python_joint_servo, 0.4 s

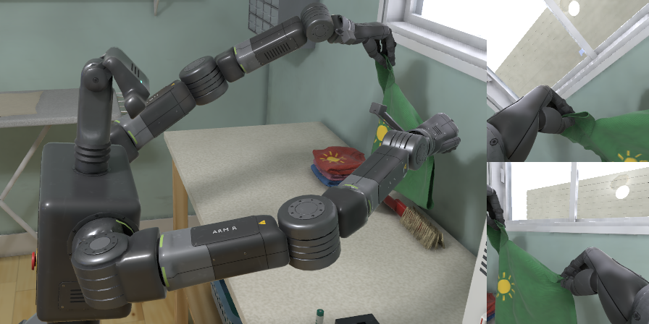R joints 109 14 -88 50 92 -17 40, 774 21 1169, 41 71 -58, 82 0 57, 0, tips 15 40 125, 21 54 126, 4 50 127, -13 47 122, -28 49 109. L joints 125 21 -84 40 65 -53 25, 773 238 1287, 58 6 -82, -82 0 -58, 0, tips 14 -40 125, 22 -51 126, 4 -50 126, -12 -47 122, -28 -48 110. Torso joints 215. Base. Camera 15 -1046 1638, 27 88 -40, 96 -28 3
right.servo_j([1.895, 0.252, -1.540, 0.865, 1.600, -0.304, 0.693])
right.gripper.move(0.000)
right.move_thumb(0.015, 0.040, 0.125)
right.move_index(0.021, 0.054, 0.126)
right.move_middle(0.004, 0.050, 0.127)
right.move_ring(-0.013, 0.047, 0.122)
right.move_little(-0.028, 0.049, 0.109)
left.servo_j([2.176, 0.362, -1.473, 0.698, 1.143, -0.926, 0.430])
left.gripper.move(0.000)
left.move_thumb(0.014, -0.040, 0.125)
left.move_index(0.022, -0.051, 0.126)
left.move_middle(0.004, -0.050, 0.126)
left.move_ring(-0.012, -0.047, 0.122)
left.move_little(-0.028, -0.048, 0.110)
torso.move(0.215)
base.move(0.000, 0.000, 0.000)

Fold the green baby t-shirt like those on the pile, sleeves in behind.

right.servo_j([1.870, 0.264, -1.571, 0.893, 1.553, -0.262, 0.747])
right.move_thumb(0.017, 0.060, 0.117)
right.move_index(0.020, 0.041, 0.122)
right.move_middle(0.005, 0.042, 0.124)
left.servo_j([2.148, 0.411, -1.492, 0.793, 1.120, -0.911, 0.490])
left.move_thumb(0.017, -0.060, 0.117)
left.move_index(0.020, -0.038, 0.121)
left.move_middle(0.005, -0.043, 0.123)
